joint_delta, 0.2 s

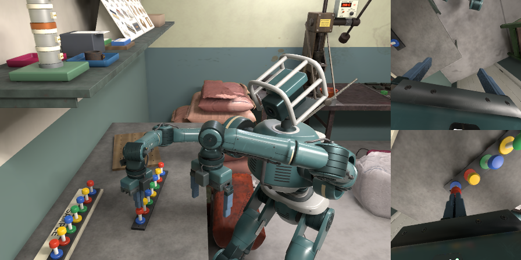R joints 94 41 -79 78 -91 104 116, 540 -255 92, 0 -1 -100, -98 -20 0, 2. L joints 124 11 -102 66 -57 99 -126, 492 43 232, 0 0 -100, 0 100 0, 110. Torso joints 235. Base. Camera 1004 509 752, -64 -66 -40, -72 70 0

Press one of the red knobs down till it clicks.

R494502499503497494501504 B500500500
